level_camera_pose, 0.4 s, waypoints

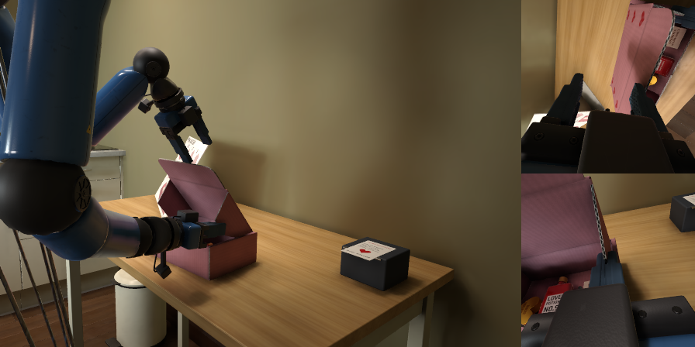R -89 278 883, 67 13 73, 74 2 -67, 2. L -155 100 959, 36 83 42, -54 56 -63, 64. Base. Camera 390, 0 16 99, 100 -3 0
R478569471567513573574502433002 L461525490536583542446556437064 B500500500

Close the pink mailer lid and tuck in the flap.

R478569471567513573574502432000 L462529490537583542446556437064
